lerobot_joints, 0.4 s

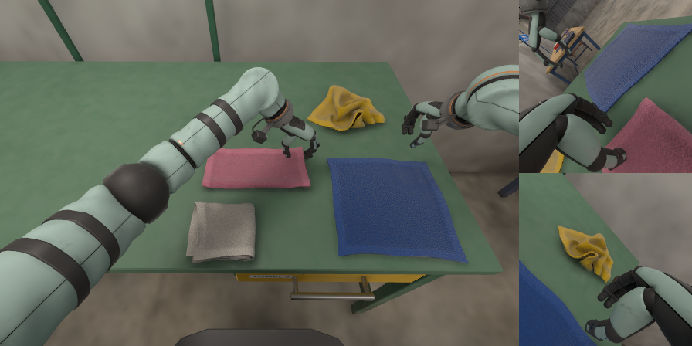R joints 54 79 -46 105 80 -70 64, 554 -343 934, 0 0 -100, 100 0 0, 28, tips 13 19 104, 18 60 105, 4 59 105. L joints 72 6 -35 51 94 -88 -23, 558 -96 870, 0 0 -100, 0 100 0, 33, tips 13 -17 104, 18 -62 105, 3 -62 105. Torso joints 227. Base. Head 0 45. Camera 149 -2 1342, 60 0 -80, 0 -100 0
{"right_j1.pos": 53.6, "right_j2.pos": 79.0, "right_j3.pos": -45.8, "right_j4.pos": 105.4, "right_j5.pos": 79.6, "right_j6.pos": -69.9, "right_j7.pos": 64.3, "right_grip.pos": 34, "right_thumb_x.pos": 12.7, "right_thumb_y.pos": 19.2, "right_thumb_z.pos": 104.4, "right_index_x.pos": 18.0, "right_index_y.pos": 59.6, "right_index_z.pos": 105.4, "right_middle_x.pos": 3.9, "right_middle_y.pos": 59.5, "right_middle_z.pos": 105.4, "left_j1.pos": 72.5, "left_j2.pos": 5.5, "left_j3.pos": -35.2, "left_j4.pos": 50.9, "left_j5.pos": 94.4, "left_j6.pos": -87.5, "left_j7.pos": -23.2, "left_grip.pos": 41, "left_thumb_x.pos": 12.9, "left_thumb_y.pos": -16.8, "left_thumb_z.pos": 104.1, "left_index_x.pos": 17.6, "left_index_y.pos": -62.1, "left_index_z.pos": 105.4, "left_middle_x.pos": 3.2, "left_middle_y.pos": -62.1, "left_middle_z.pos": 105.1, "t1.pos": 227.2, "forward.pos": 0.0, "left.pos": 0.0, "turn_left.pos": 0.0, "pan.pos": 0.0, "tilt.pos": 44.9}

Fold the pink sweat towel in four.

{"right_j1.pos": 53.6, "right_j2.pos": 79.0, "right_j3.pos": -45.8, "right_j4.pos": 105.4, "right_j5.pos": 79.6, "right_j6.pos": -69.9, "right_j7.pos": 64.3, "right_grip.pos": 34, "right_thumb_x.pos": 12.8, "right_thumb_y.pos": 19.2, "right_thumb_z.pos": 104.3, "right_index_x.pos": 17.9, "right_index_y.pos": 59.4, "right_index_z.pos": 105.9, "right_middle_x.pos": 3.9, "right_middle_y.pos": 59.4, "right_middle_z.pos": 104.9, "left_j1.pos": 70.9, "left_j2.pos": 3.7, "left_j3.pos": -35.5, "left_j4.pos": 47.3, "left_j5.pos": 92.1, "left_j6.pos": -83.8, "left_j7.pos": -27.8, "left_grip.pos": 41, "left_thumb_x.pos": 12.9, "left_thumb_y.pos": -17.0, "left_thumb_z.pos": 104.2, "left_index_x.pos": 17.6, "left_index_y.pos": -62.2, "left_index_z.pos": 105.4, "left_middle_x.pos": 2.9, "left_middle_y.pos": -61.7, "left_middle_z.pos": 105.0, "t1.pos": 227.2, "forward.pos": 0.0, "left.pos": 0.0, "turn_left.pos": 0.0, "pan.pos": 0.0, "tilt.pos": 45.1}
